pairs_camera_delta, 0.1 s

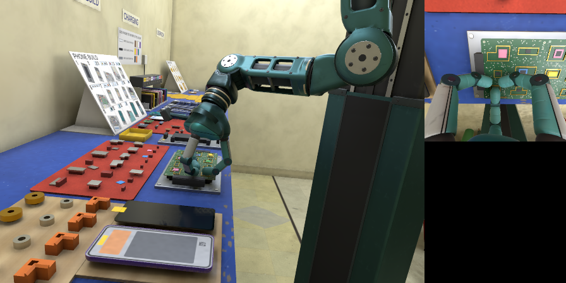R -31 73 652, -19 95 25, 52 -12 85, 13, tips 0 -15 137, 13 8 136, -12 7 136. Base. Camera 262, 9 -96 -25

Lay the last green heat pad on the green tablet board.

position x=+1 y=-3 z=-1 rotation rx=+0.1 ry=+0.1 rz=-0.2 grip=+1 thumb thumb_x=+0 thumb_y=+0 thumb_z=+0 index index_x=+0 index_y=+0 index_z=+0 middle middle_x=-1 middle_y=+1 middle_z=+1 | base forward=+0 left=+0 turn_left=+0.0
